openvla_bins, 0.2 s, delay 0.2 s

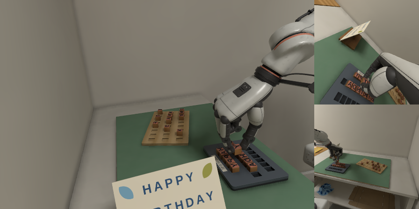R 221 115 635, 13 85 51, -98 19 -7, 6, tips 22 46 176, 23 82 179, 9 64 89, -15 60 79, -31 59 72. Base. Camera 431, -9 -94 -34

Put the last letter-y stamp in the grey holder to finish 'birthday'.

135 135 119 129 127 126 0 128 128 128 128 128 128 128 128 128 128 128 128 128 128 128 128 128 128
